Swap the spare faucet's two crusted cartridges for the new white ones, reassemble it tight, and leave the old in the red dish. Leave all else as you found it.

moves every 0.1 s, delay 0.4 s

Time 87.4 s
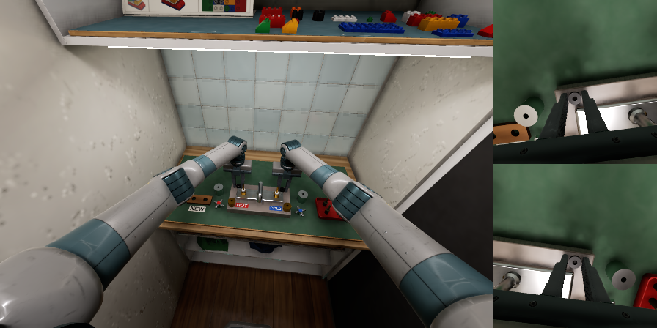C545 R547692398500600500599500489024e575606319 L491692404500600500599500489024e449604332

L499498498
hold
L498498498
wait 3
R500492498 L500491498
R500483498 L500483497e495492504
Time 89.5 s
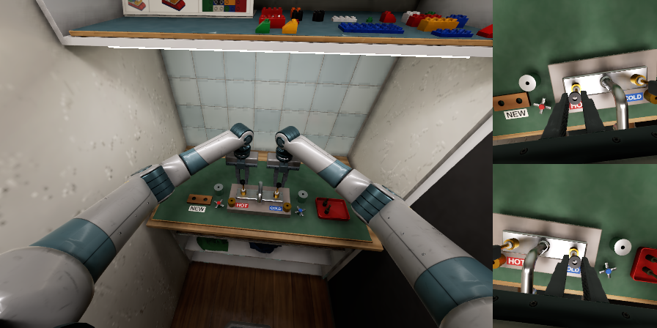C545 R538670387500600500599500489024e587606317 L497670391500600500599500489023e434604333

hold
hold
hold
L501500500
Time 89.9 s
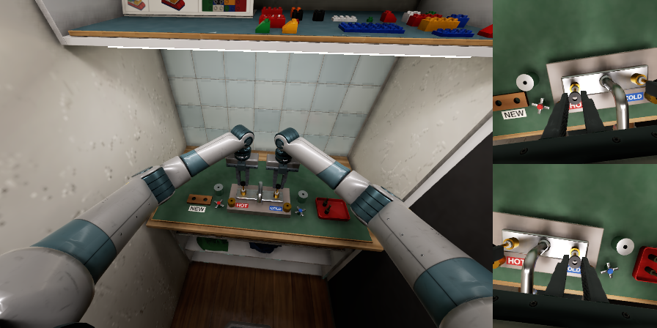C545 R537671386500600500599500489024e586606316 L497671391500600500599500489023e434604332

hold
hold
hold
R500500499 L500500499
R500501499 L500502498
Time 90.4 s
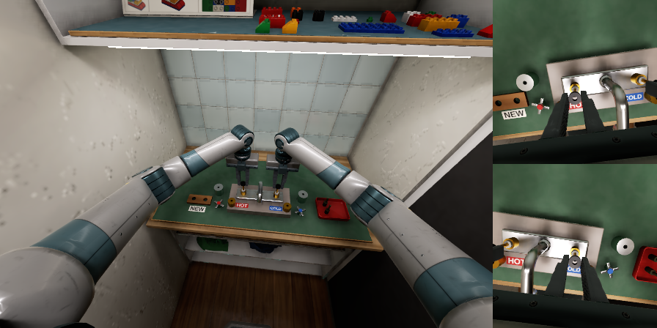C545 R537671386500600500599500489024e586606316 L497671391500600500599500489023e435604332

R500504499 L500504498
R500506499 L499506498
R500505499
L500502499
hold
